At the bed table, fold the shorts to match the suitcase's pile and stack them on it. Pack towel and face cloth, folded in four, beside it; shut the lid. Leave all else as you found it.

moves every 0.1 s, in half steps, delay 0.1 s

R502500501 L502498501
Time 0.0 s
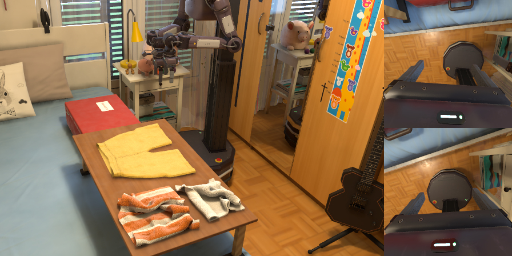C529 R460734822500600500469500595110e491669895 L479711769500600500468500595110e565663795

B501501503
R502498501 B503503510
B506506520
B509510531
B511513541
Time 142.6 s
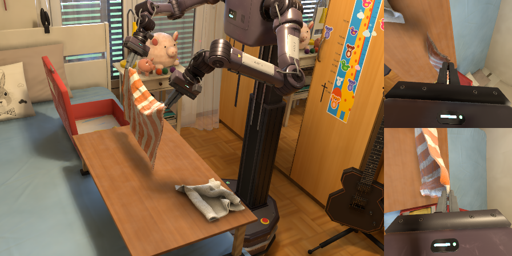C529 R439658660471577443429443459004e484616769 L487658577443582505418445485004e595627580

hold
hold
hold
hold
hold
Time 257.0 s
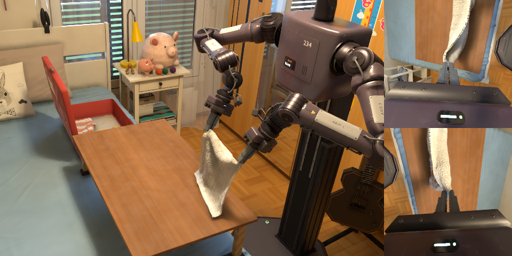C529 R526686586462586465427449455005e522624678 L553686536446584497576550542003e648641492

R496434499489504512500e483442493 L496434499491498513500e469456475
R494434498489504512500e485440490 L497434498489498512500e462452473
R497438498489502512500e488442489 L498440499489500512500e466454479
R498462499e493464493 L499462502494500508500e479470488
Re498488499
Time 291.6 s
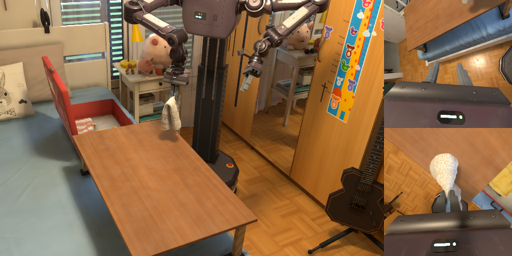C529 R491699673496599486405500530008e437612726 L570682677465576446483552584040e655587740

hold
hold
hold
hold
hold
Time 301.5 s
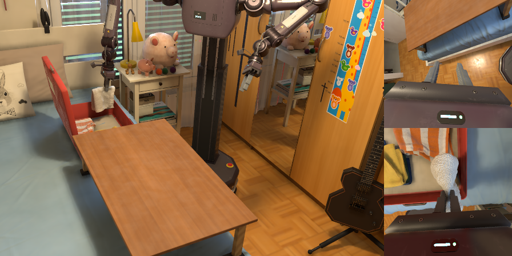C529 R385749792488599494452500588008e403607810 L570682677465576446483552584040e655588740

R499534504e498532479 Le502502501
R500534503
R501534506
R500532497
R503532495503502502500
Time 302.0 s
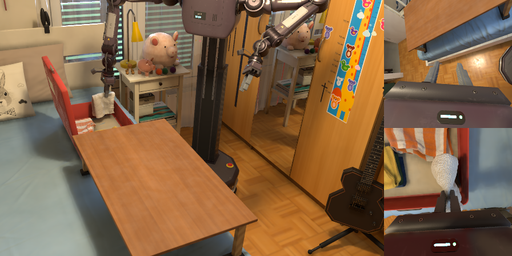C529 R385759792488599494452500588008e403616803 L570682678465576446483552584040e655588740

R507530490508502506500
R510528483511500505500
R515528479512500504500
R515526479512502504500
R513524478511500505500
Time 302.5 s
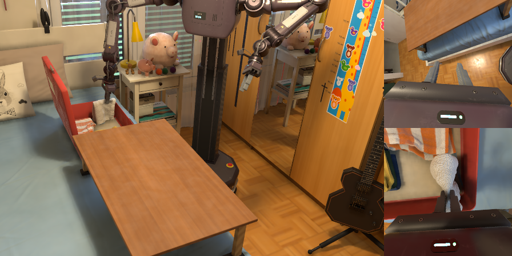C529 R387766789486599501452492588008e404623797 L570682677465576446483552584040e655588740

R515522476511500505500e510532475
R515522476512502504500e513534475
R516522477512502504500
R516520474512500504500
R516520474512500504500
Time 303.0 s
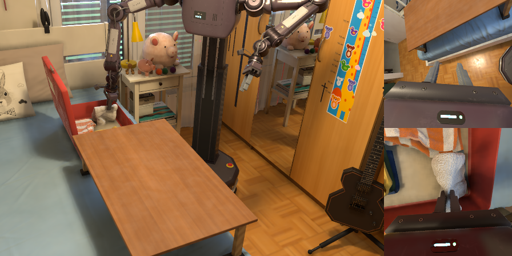C529 R390773782482598511453482587008e407631790 L570682677465576446483552584040e655588740

R515520476512500504500
R515522476511500505500
R516522474509502504500
R517522476509502504500
R515520476510500503500
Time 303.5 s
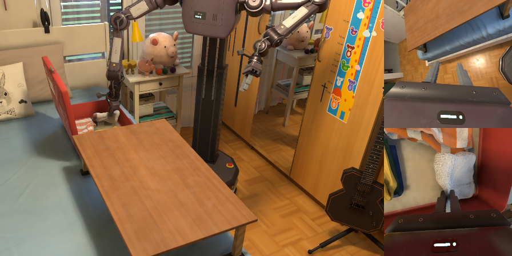C529 R394780775479596521455472584008e412640780 L570682677465576446483552584040e655588740

R515520476510500503500
R515522476508500503500
R516522474508500503500e544542472
R513520478509502504500e547540472
R510510490e532526479
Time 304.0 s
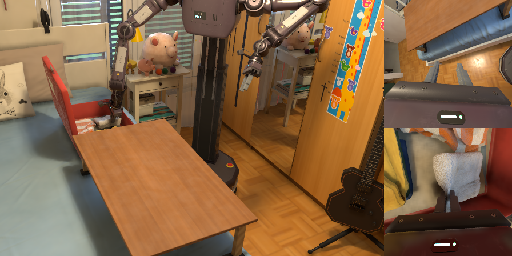C529 R398786767477593529455464582008e422650772 L570682677465576446483552584040e655588740

R505502496e513508489
hold
hold
R499498502503498500510
R501498498501498498506
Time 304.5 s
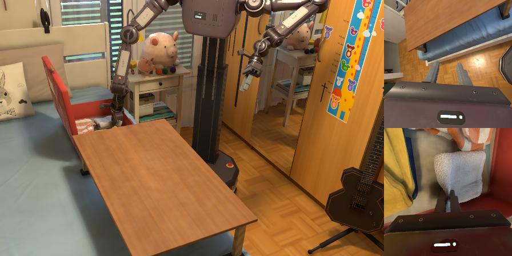C529 R399787766477592531456461581008e426654769 L570682677465576446483552584040e655588740

R503496495500498500520
R505496493
R505496493502500501523
R507490490501500498500
R508484489498500499503
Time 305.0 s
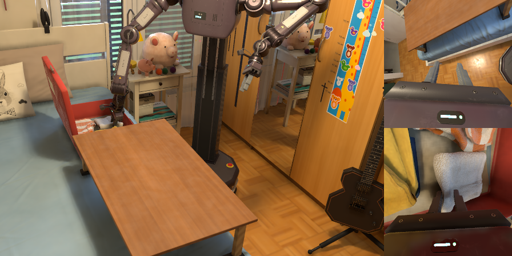C529 R400787764476592532455461580031e426653768 L570682677465576446483552584040e655588740

R507480490
R506474492498500499500
R504466491493500495500
R503460492490500493500
R503452492489500495500
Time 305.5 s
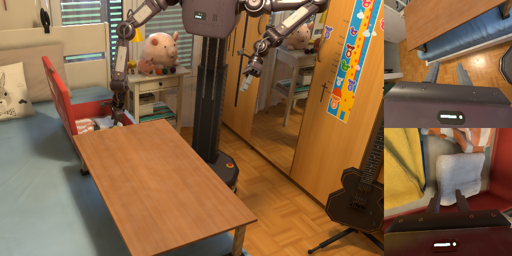C529 R402781761478593529454464581034e419647770 L570682677465576446483552584040e655588740

R503446492489500495500
R500442493490500493500
R497440493490500493500
R495438494490494493500
R492438494491490491497e473444535
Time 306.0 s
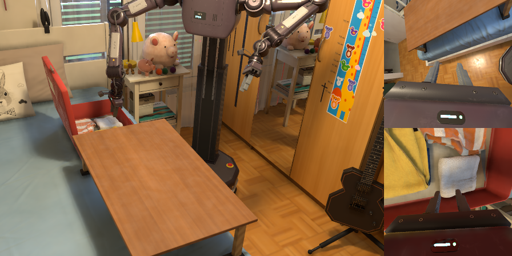C529 R402764758484597519452476584034e406630783 L570682677465576446483552584040e655588740

R487438494491488489500e479446534
R485436494491486489500
R482434494493486490500
R477432494493488490500
R473430493491488489500
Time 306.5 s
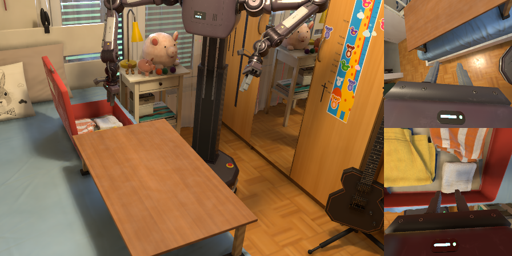C529 R398748757491599510441487580031e402618792 L570682677465576446483552584040e655588740

R471428492491486489500
R469426492491486491500
R469430492493488493500
R481456496495494494500
hold
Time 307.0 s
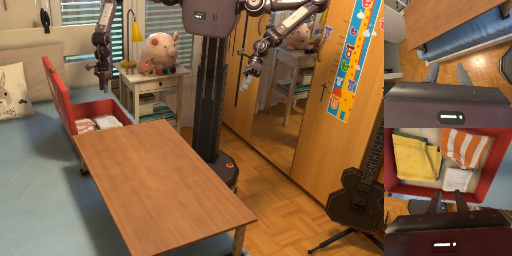C529 R390729754499600501431499572031e402606805 L570682677465576446483552584040e655588740

R499498502500500500500
hold
R500494500502498501500
R494470491502486504500
R486442482503474507500
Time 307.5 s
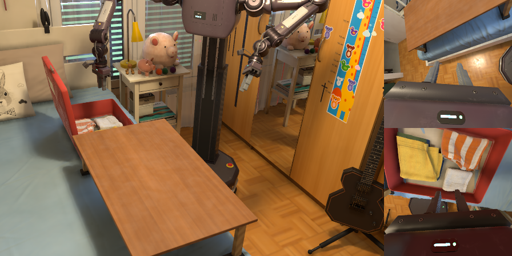C529 R388727754500600501430500571031e402606806 L570682677465576446483552584040e655588740

R481430479503468507500
R479432478505466506500
R477436474505466506500
R474438472503468507500
R470440474503468507500
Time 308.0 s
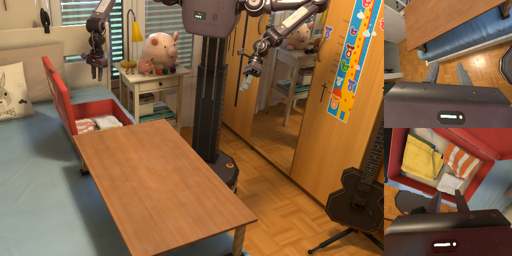C529 R383710748494600503413493548031e402603808 L570682677465576446483552584040e655588740

R470442474504468508500
R471446472504468508500
R468448472503468507497
R466450471501466506497
R463448469501466506497
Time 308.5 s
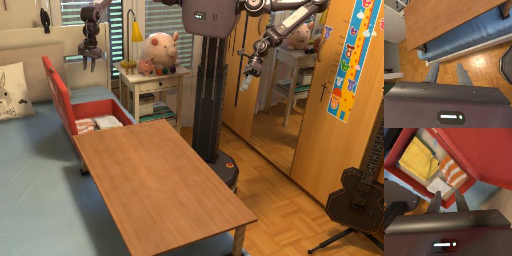C529 R374695740486599503403486519031e402603805 L570682677465576446483552584040e655588740

R462448468501468506500
R463452469499470504500
R478472482499480502500
R493490495e499492492 Le500502500
Re498490496
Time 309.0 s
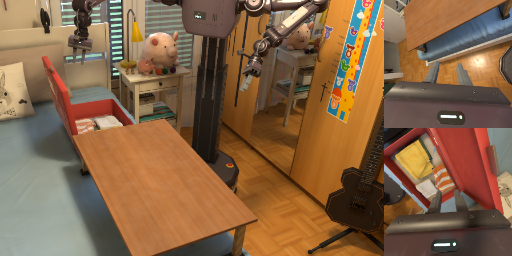C529 R364683732483599499402483491028e401602801 L570682677465576446483552584040e655588740

hold
hold
Re499490494 Le498504499
hold
hold
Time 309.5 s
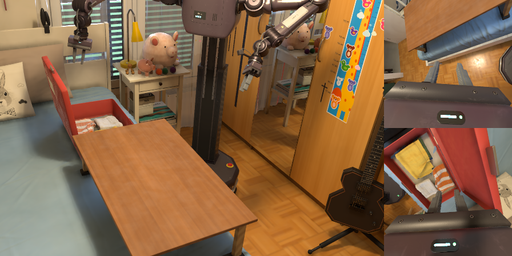C529 R364683732483599498402483491028e401600800 L570682677465576446483552584040e655588740

R493490495502492501500e498488489 Le500502500
R472474480500478503500e499482477
R453464466499470504500e498478464
R447472465499468504500
R443480462502470501500
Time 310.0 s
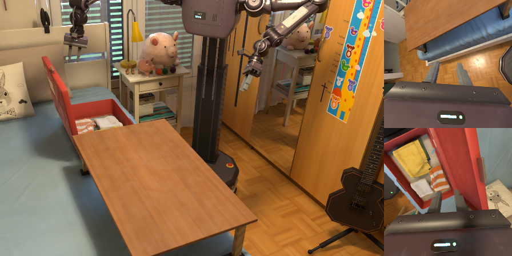C529 R357678727481598495405481475028e400596794 L570682677465576446483552584040e655588740

R439490464503474495500
R444494468503480492500
R457496477502486494500
R467498484503490495500e518496415
R470498486503494495500e524500407
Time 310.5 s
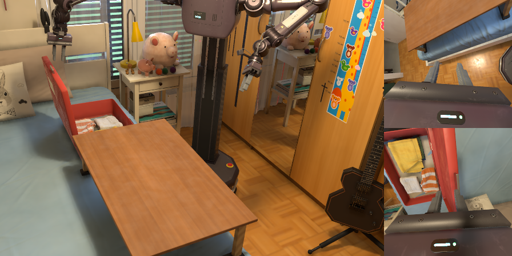C529 R343676719487599495411486457028e402594776 L570682677465576446483552584040e655588740

R469496485501494496500e536524393
R478494487501494498500e536534411
R491494491e519520452
R500494500e506504487
Re503500500
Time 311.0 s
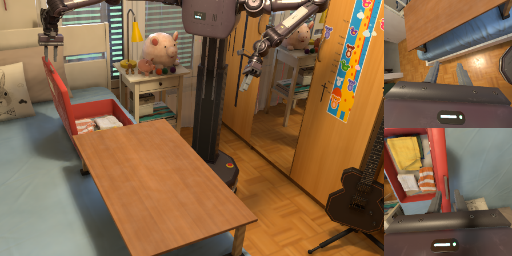C529 R336676714491599496413490452028e409598755 L570683677465576446483552584040e655588740

hold
hold
R504510505
R506526509497500500497
R506532512
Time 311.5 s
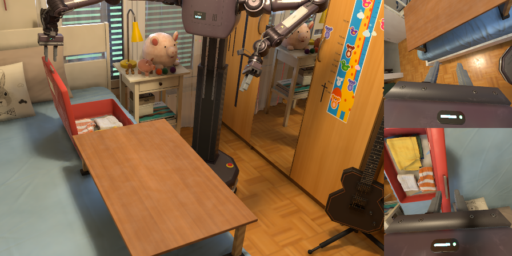C529 R336677715491599496413490452028e408598755 L570682677465576446483552584040e655587740

R504528508496500502500
R504522505499500502497
R505516503500500500494
R504512501
R503508500499500502496
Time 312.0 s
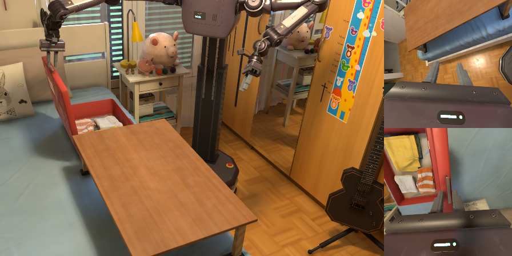C529 R336684716490599494413489452019e406600760 L570682678465576446483552584040e655587740

R502504501
hold
hold
hold
hold
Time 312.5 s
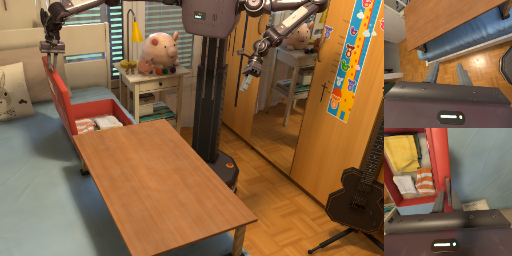C529 R336686716490599494413488452015e406600761 L570682677465576446483552584040e655587740

hold
hold
R506498502
R508498503
hold
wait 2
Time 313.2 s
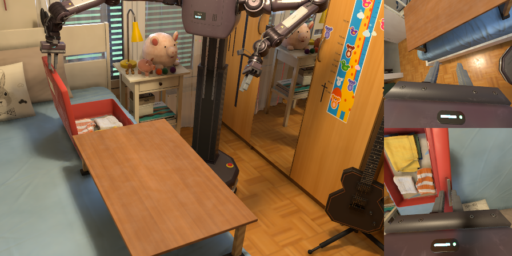C529 R337686716490599494413488452015e406600761 L570682677465576446483552584040e655587740

R507496505
R509496509
R517498514498500503500
R526496516497500508500
R533492519496500509500
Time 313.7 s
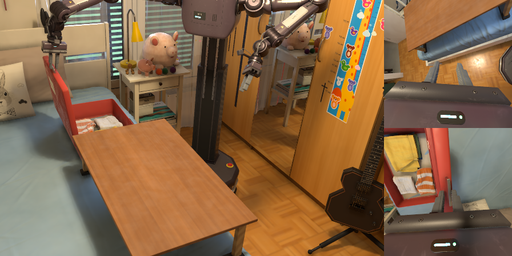C529 R339686718486599493413485453016e402597772 L570682677465576446483552584040e655587740

R538494522494500508500
R541496524493500510500
R544496524495500511500
R544498524495500511500
R544500524492500511500
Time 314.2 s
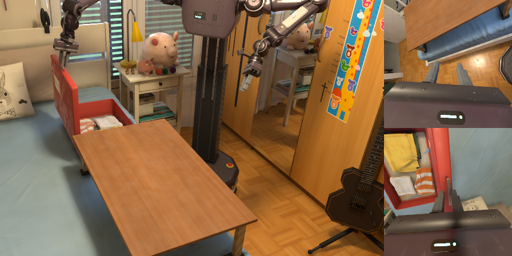C529 R348685723477597488415474454016e400597791 L570682678465576446483552584040e655587740

R546502525492500511500
R546504525492500511500
R544506524493500510500
R544506524495500511500
R543508523494500513500
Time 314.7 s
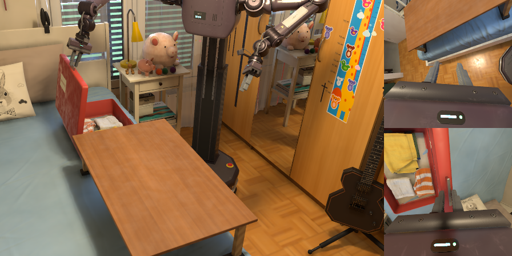C529 R360686729466592481419461456016e403603810 L570682678465576446483552584040e655588740

R543510523492500511500
R544512524493500510500
R544514524495500511500
R541514524496500509500
R540516523495500507500
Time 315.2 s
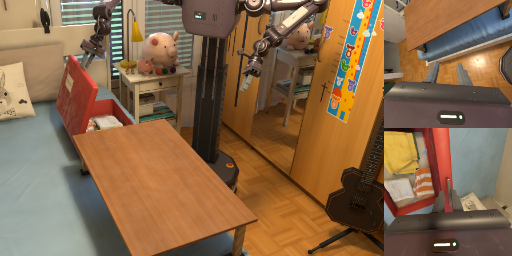C529 R371689735456586476424450459015e408606823 L570682678465576446483552584040e655588740

R540518523495498507500
R540520523495498507500
R538522522495500507500
R538522522495500507500
R537524521497500508500e504486512
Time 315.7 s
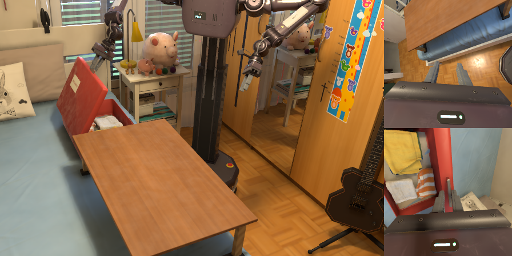C529 R383695741449582472428442461015e414607832 L570682677465576446483552584040e655588740

R537524521497500508500e497474500
R535526520495500507500e493470493
R535526520495500507500e492476487
R535528520495500507500e483480478
R533528519495500507500e478482465
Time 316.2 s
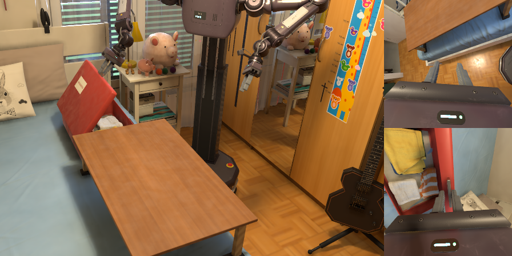C529 R392702746444577470432437463015e413601831 L570683677465576446483552584040e655588740

R533528519495500507500e475490455
R532530518495500507500e475502445
R532530518494500508500e473518437
R530530516494500508500e473532434
R529532518494500508500e479546433
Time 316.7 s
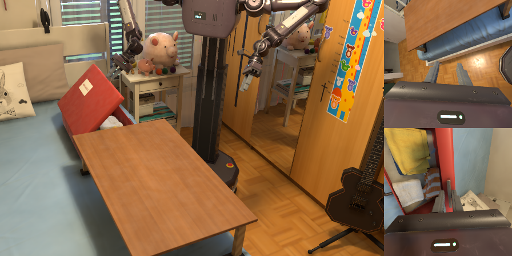C529 R400710751439572467437431465015e406601819 L570682677465576446483552584040e655588740

R527534517495500507500e487560432
R526534516497500508500e494566439
R527534514494500508500e502576445
R526536516494502508500e512584455
R524534515495502507500e517576466
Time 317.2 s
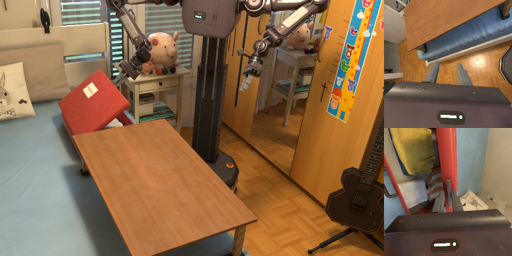C529 R408720755435567464442426468015e403617802 L570682677465576446483552584040e655588740

R516520509e516546482
R505504503499500502500
hold
hold
R500500500
hold
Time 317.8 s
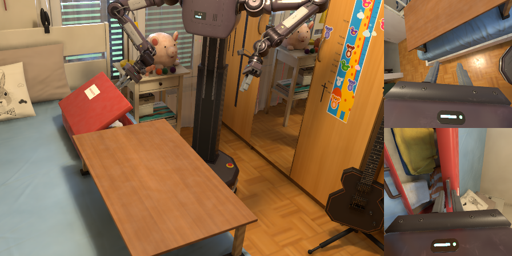C529 R410724756433565463443424469015e405627798 L570682677465576446483552584040e655588740

R503508502498500503500
R508516503497500505500e514534512
R512520504498498503500e523538543
R510518507497498505500e529538562
R507516507497500505500e533536558
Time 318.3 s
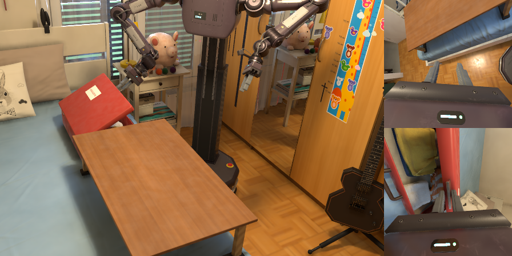C529 R412728757431561461446421470015e410635805 L570682677465576446483552584040e655588740

R507518510497502505500e533532550
R510524507497500508500e541540546
R515534510496500509500e554550545
R516540512494500508500e557552538
R516540512493500510500e556550528
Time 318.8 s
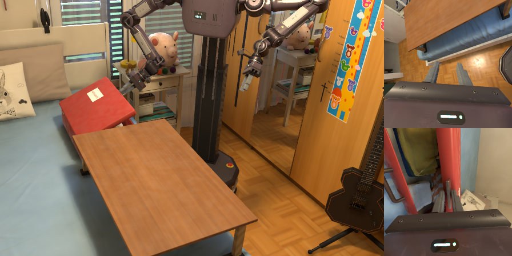C529 R415735759427556460451417473015e420644815 L570682677465576446483552584040e655588740

R515542510495500511500e558548519
R513542509496500509500e558544514
R514542508494500508500e559540510
R513544506494500508500e563540505
R511542505494500508500e562536502
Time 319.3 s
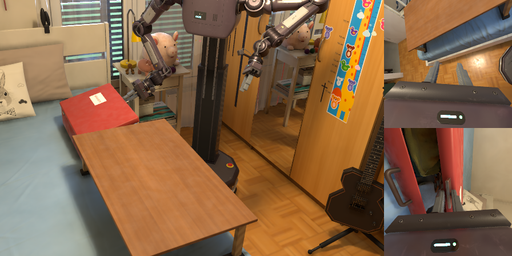C529 R419748761422546457460411478015e439659820 L570682677465576446483552584040e655588740

R510540507494500508500e562534500
R507536507496500509500e558530497
R507532505497500508500e556526493
R505530503497500505500e550522489
R502528504497500505500e546520484
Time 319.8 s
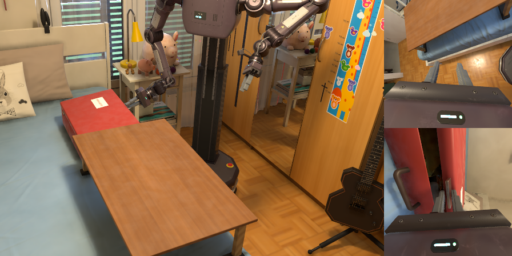C529 R421757762419539456466408481015e453666820 L570682677465576446483552584040e655588740

R500524503497500505500e540518482
R502520501498500503500e535516481
R500514503499500502500
hold
R499500502
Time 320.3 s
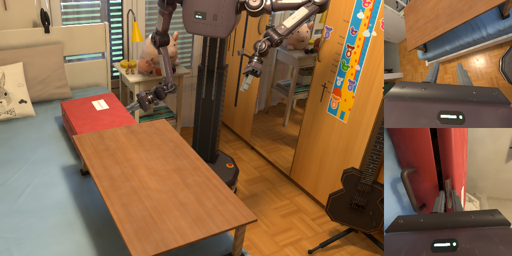C529 R421762762418535455470406483015e463670815 L570683677465576446483552584040e655588740

hold
hold
hold
R499500502
R496502502
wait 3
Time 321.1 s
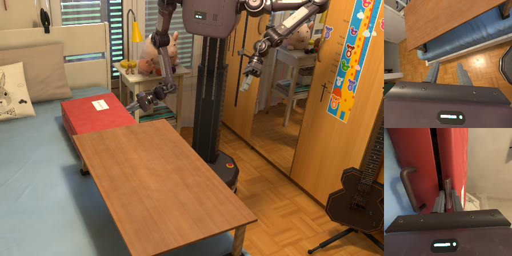C529 R421762762418535455470406483015e463670815 L570683677465576446483552584040e655588740

R502502501
R503506502499502502500
R503508502
R500508503499500502500
R500510503498500503500
R499512502498500503500
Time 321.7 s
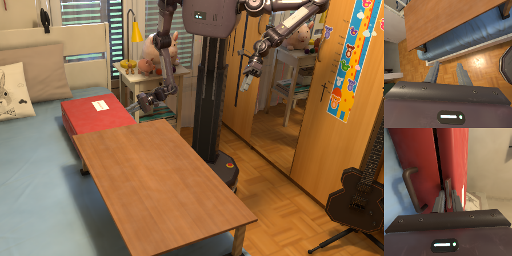C529 R421764762417534455470406484015e466672812 L570683677465576446483552584040e655588740

R499510502498500503500
R499510502498500503500
R499512502498500503500
R499500502500500500500
hold
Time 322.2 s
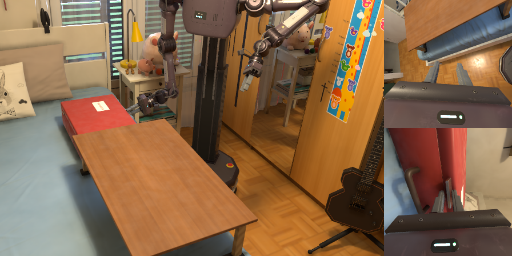C529 R421766762416528454475404487017e474675802 L570682677465576446483552584040e655588740

hold
R499502502500500500500
hold
hold
R500500503500500500504
